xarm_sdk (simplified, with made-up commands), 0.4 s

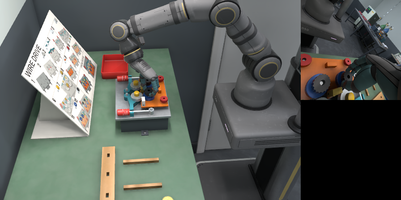R 449 43 940, 0 0 -100, -66 75 0, 21, tips 13 23 104, 20 56 106, 5 56 105. Base. Camera 507 832 1583, -6 -75 -66, -100 8 0
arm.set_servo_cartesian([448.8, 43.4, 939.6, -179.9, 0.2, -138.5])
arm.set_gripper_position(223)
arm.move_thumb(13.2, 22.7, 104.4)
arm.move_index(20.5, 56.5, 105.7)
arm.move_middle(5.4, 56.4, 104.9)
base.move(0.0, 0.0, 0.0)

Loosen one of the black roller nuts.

arm.set_servo_cartesian([448.5, 45.2, 944.7, -179.8, 0.2, -156.9])
arm.set_gripper_position(230)
arm.move_thumb(13.2, 21.4, 104.5)
arm.move_index(20.4, 57.5, 105.7)
arm.move_middle(5.4, 57.4, 104.9)
base.move(0.0, 0.1, 0.0)
